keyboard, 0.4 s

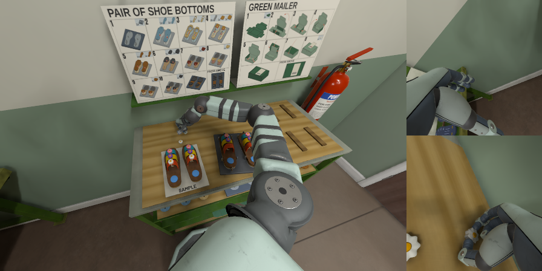R -119 566 521, -1 100 2, -68 -2 73, 9, tips 15 24 90, 15 53 91, 5 37 58, -9 34 52. L -529 347 -16, 0 100 0, 66 0 -75, 81, tips 13 10 103, 18 -89 104, 3 -89 105, -11 -90 102. Base. Head -41 49. Camera 1453, 0 76 65, 100 0 0

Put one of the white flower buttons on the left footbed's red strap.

R> d3 r12 s1 x9 middle 0 0 -3 ring 0 0 -2
